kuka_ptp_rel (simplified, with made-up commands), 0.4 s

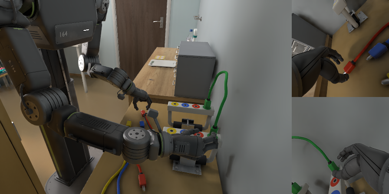R joints 21 9 -7 66 95 -30 -11, 648 -119 923, 35 91 -24, 94 -32 14, 34, tips 13 16 104, 20 62 105, 5 62 105, -8 34 55, -18 33 50. L joints -18 -5 -29 111 -51 -81 56, 350 107 801, -2 15 -99, -85 -53 -6, 37, tips 13 -15 104, 20 -64 105, 5 -64 105, -9 -33 56, -18 -33 50. Torso joints 800. Base. Camera 639 -521 1246, -34 80 -49, 92 40 0

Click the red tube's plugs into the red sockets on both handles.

R: PTP_REL {A1 -10.63, A2 6.30, A3 -5.59, A4 17.89, A5 -14.74, A6 8.22, A7 5.79}
L: PTP_REL {A1 2.62, A2 1.28, A3 -0.12, A4 -4.45, A5 3.41, A6 0.18, A7 2.19}
L: GRIP(30.7)
L: SET_thumb({thumb_x -0.1, thumb_y -4.3, thumb_z 0.0})
L: SET_index({index_x 0.0, index_y 3.6, index_z 0.0})
L: SET_middle({middle_x 0.0, middle_y 3.1, middle_z 0.0})
